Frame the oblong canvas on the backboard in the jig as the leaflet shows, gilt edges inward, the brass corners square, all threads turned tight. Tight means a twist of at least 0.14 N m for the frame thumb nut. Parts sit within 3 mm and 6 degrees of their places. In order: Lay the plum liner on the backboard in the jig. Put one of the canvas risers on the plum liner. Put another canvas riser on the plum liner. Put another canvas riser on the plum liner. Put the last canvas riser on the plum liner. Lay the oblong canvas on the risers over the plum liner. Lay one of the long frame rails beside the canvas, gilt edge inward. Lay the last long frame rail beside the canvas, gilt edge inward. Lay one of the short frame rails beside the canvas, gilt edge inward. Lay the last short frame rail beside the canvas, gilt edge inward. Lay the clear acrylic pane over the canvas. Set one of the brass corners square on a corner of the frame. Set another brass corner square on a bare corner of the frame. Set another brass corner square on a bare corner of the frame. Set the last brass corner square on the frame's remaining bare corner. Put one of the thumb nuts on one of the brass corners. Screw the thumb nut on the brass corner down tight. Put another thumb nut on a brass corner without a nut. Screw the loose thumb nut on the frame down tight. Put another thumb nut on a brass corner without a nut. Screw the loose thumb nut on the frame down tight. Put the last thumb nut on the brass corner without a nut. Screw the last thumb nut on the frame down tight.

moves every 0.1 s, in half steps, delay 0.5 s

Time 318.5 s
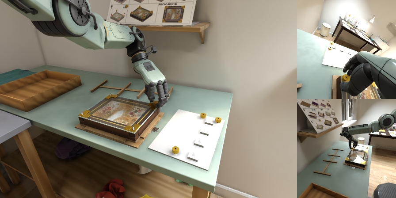C527 R504585411501600500556499417031t519531648i531581650m508581650r487550577e454501358

R495498497500448500500
R497498496500442500500
R499498497501438498500
R499498497501434498500
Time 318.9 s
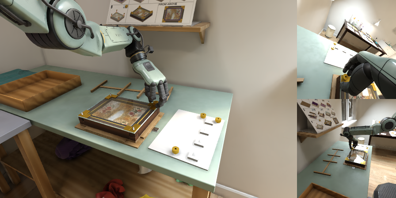C527 R504584411500600500570500428030t519531648i531581650m508581650r487548579e450510351

R500498496500432500500
R502500496500432500500
R501502498503432499500
R502502496503434499500
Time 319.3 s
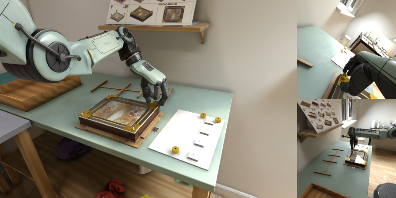C527 R503584411500600500594500465030t519531648i531581650m508581650r487548579e444523336

R502500496502436501500
R501500498502438501500
R501500498502440501500
R503500499502442501500
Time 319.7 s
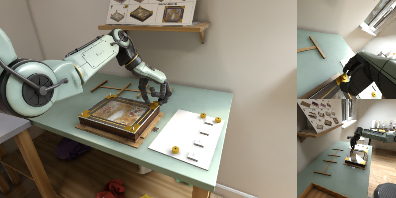C527 R503584410500600499599500510030t519531648i531581650m508581650r487548579e442530325

R504500497502444501500
R503500499502444501500
R502500501502444501500
R504500504501444503500
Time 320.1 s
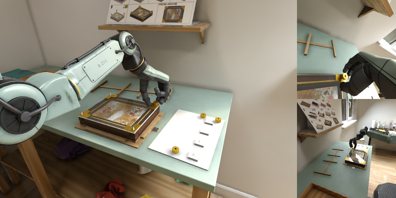C527 R503584409500600499580500561030t519531648i531581650m508581650r487548579e441535312

R506500505501444503500
R504500504502462501500
R503500504502486501500
hold
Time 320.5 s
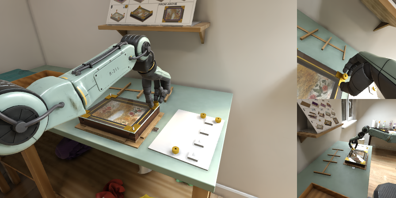C527 R503584409501600499551500586030t519531648i531581650m508581650r487548579e443535310

hold
hold
R500504500m500499499
R500506500t500503500i500496500m500495499
